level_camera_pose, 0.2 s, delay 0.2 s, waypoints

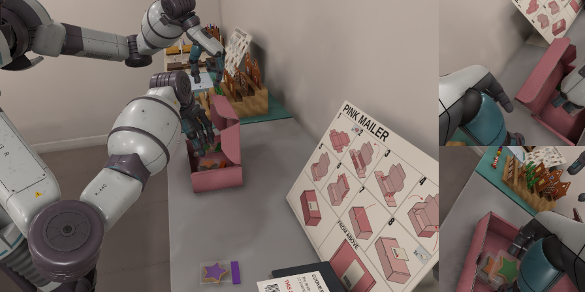R -89 472 960, 26 96 -5, 16 1 99, 55, tips 21 18 153, 30 92 154, 6 93 154. L -68 315 1117, -16 99 5, -93 -17 32, 26, tips 22 -26 153, 22 -90 155, 8 -54 93. Base. Camera 571, -4 45 89, 100 9 0
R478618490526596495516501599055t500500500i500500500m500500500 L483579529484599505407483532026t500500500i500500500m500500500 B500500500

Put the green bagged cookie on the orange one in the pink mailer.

R478629494514599498516500599040t501512499i500494499m500496499 L483579529484599505407483532025i500499500
